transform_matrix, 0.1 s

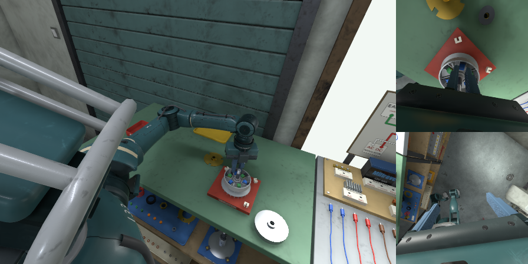R 384 -317 322, 0 0 -100, 0 -100 0, 110. L 469 327 87, 0 0 -100, 99 -16 0, 16. Base. Camera 202 -155 633, 17 80 -58, 98 -18 4
right matrix: 1.000 -0.002 0.000 0.384 -0.002 -1.000 -0.001 -0.317 0.000 0.001 -1.000 0.322; gripper: 0.110
left matrix: 0.161 0.987 -0.003 0.469 0.987 -0.161 0.001 0.327 0.001 -0.003 -1.000 0.087; gripper: 0.016
base: 0.000 0.000 0.000

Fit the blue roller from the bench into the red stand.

left matrix: 0.161 0.987 -0.003 0.469 0.987 -0.161 0.001 0.326 0.000 -0.003 -1.000 0.111
